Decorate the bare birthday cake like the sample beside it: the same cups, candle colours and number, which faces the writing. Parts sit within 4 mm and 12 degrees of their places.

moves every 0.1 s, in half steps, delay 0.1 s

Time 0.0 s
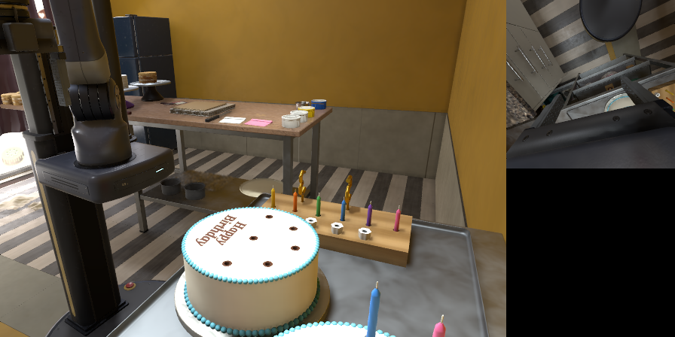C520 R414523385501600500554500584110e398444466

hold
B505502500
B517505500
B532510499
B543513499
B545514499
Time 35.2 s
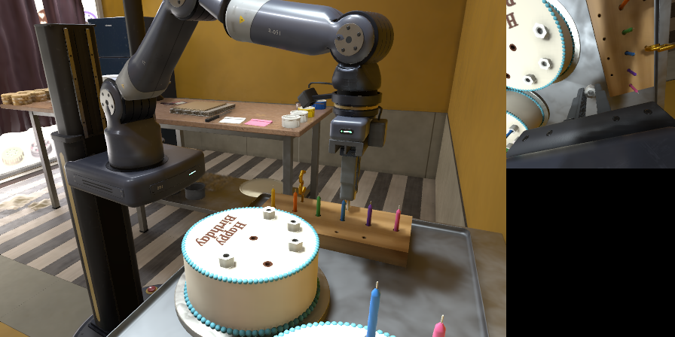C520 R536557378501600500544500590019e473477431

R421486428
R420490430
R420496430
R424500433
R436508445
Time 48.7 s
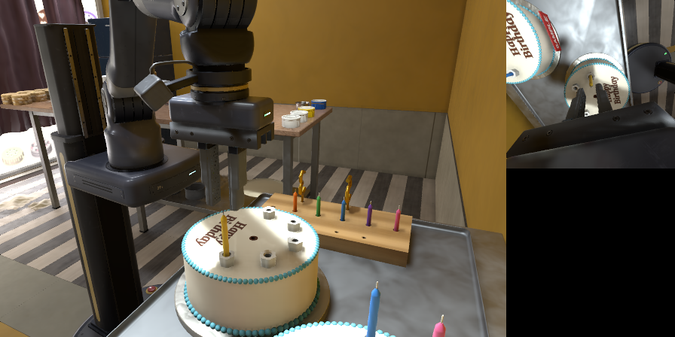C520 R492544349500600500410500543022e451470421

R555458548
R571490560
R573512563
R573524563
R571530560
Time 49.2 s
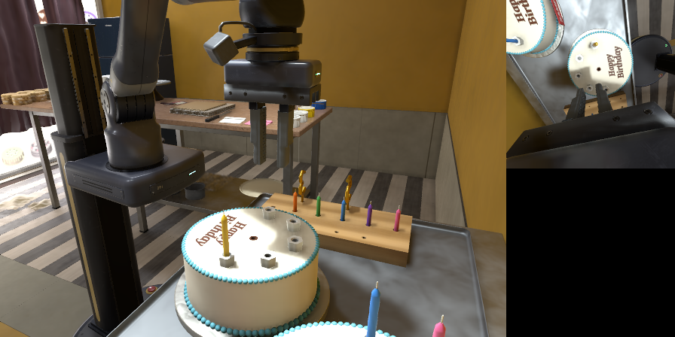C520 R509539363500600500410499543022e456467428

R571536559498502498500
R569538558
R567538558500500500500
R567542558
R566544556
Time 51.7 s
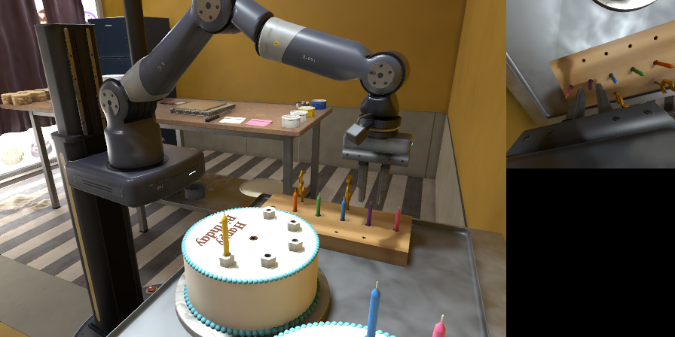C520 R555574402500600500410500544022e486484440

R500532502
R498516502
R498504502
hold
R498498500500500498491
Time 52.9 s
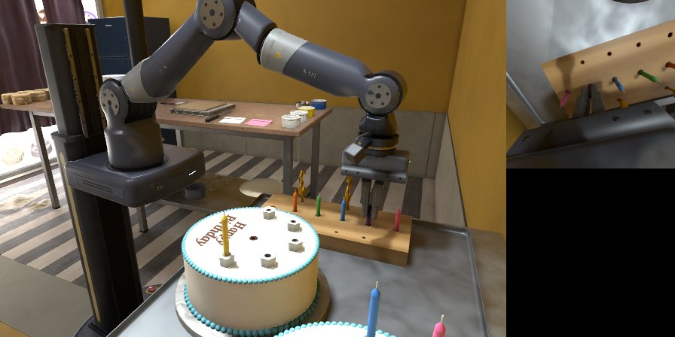C520 R555580402500600501410500544007e487487439

R496438497
R489430490
R470428471
R450434449
R436448437
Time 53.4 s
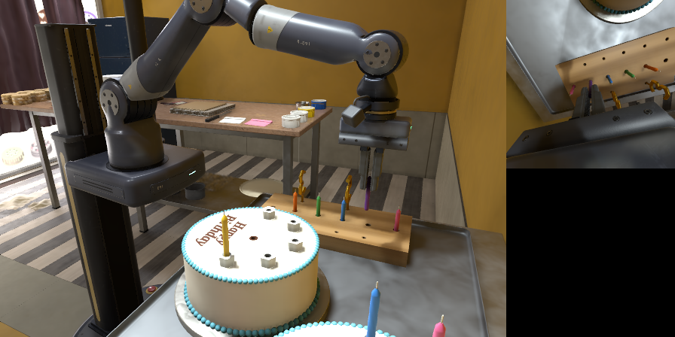C520 R551562397500600500410500544007e483480440

R430458432
R429466427
R427470427
R425474425
R425476425
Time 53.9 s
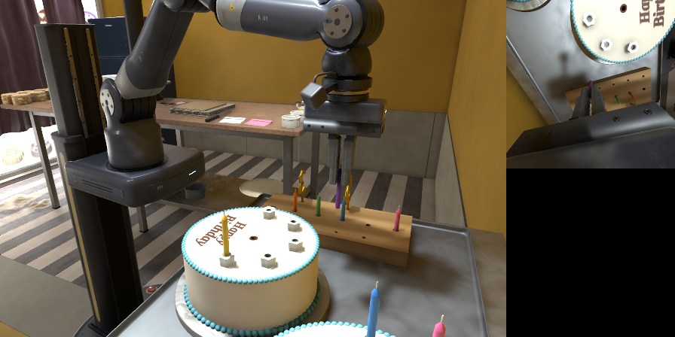C520 R532552377501600501410500544007e471474433

R427482427
R427484427
R427486427
R429490427
R441498440
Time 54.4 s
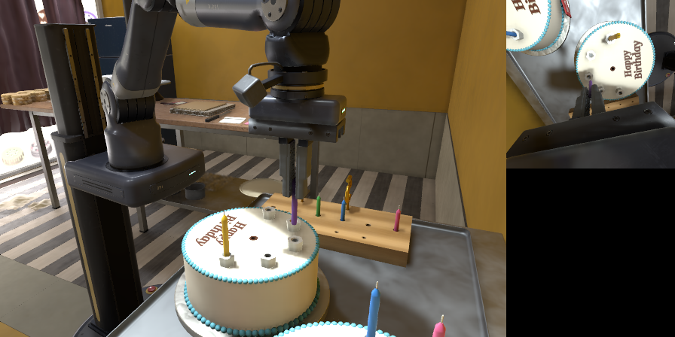C520 R512548356501600500410500544007e462474423

R457504456
R475508478
R491510494
hold
R500500502
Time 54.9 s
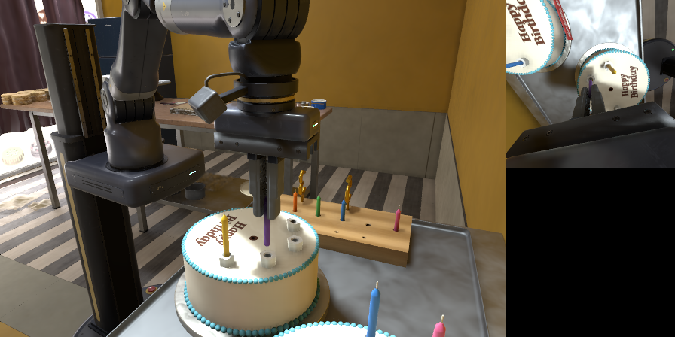C520 R504550348501600500410500544007e458477418

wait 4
R499498504
hold
hold
hold
R497512504
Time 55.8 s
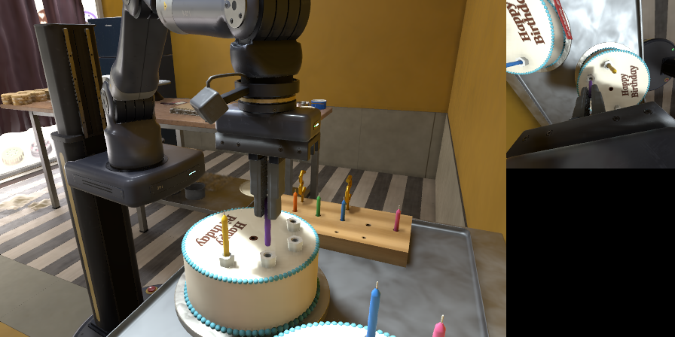C520 R505550348500600500410500544007e458477418

R499524504
R499528504
R498524502
R498514502
hold
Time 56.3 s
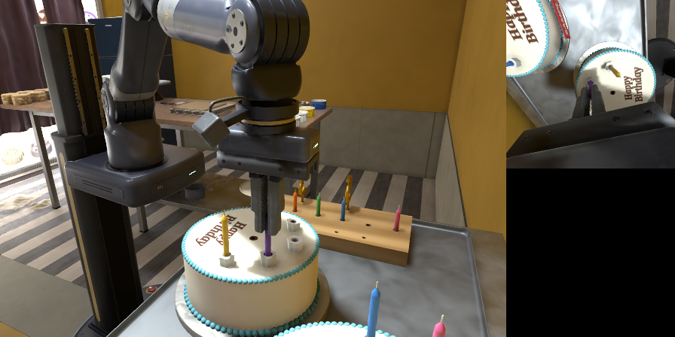C520 R505556349500600500410500544007e459478417

hold
hold
R500498502500500500508
hold
hold
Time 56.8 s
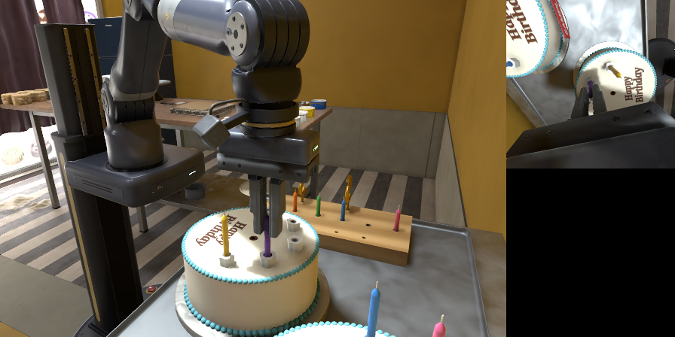C520 R505556349500600500410500544015e459478417

hold
R498494502500500500507
R498476502
R498456502
R501430506
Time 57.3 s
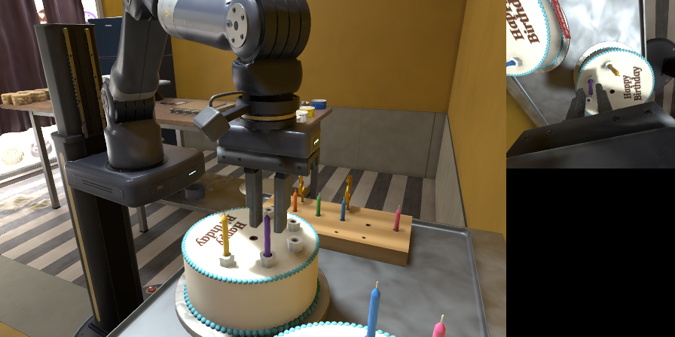C520 R505553349500600500410500544022e459478418

R505418517
R517434545
R531460572
R536490587
R536514587
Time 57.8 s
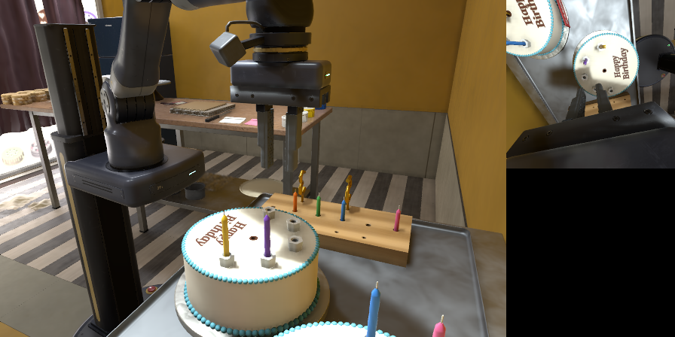C520 R510538360500600500410500544022e458470425

R534528587
R535534585
R535536583
R533540581
R532546578
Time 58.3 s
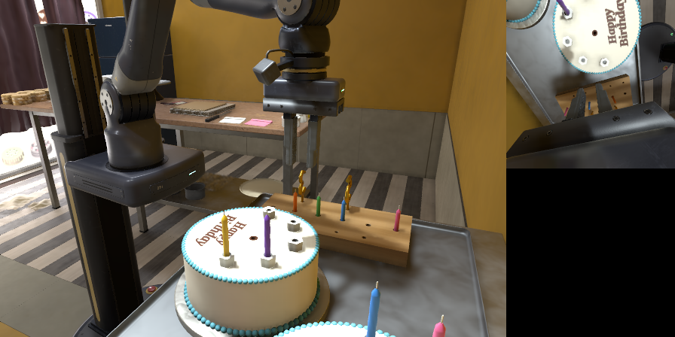C520 R520547384500600500410500544022e461463438

R532548578
R532550576
R532554576
R529556570
R524554561
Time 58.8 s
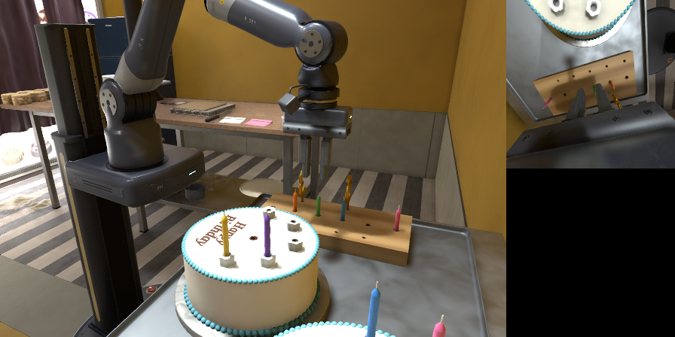C520 R529561405500600500410500544022e466462445

R515544543
R508530524
R503514509
hold
hold
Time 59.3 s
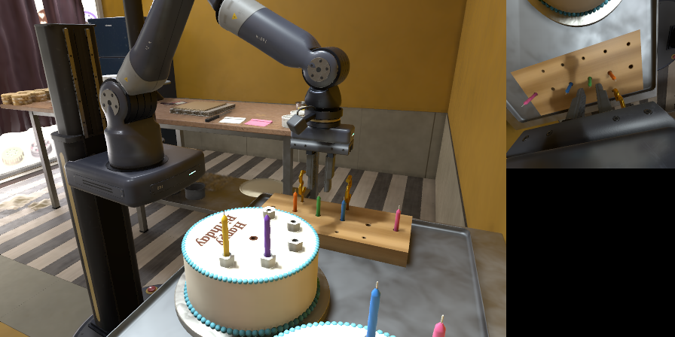C520 R533570413500600500410500544022e471465448

hold
hold
hold
R496498499
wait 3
R498522498
R498542498500498500494
R498544498
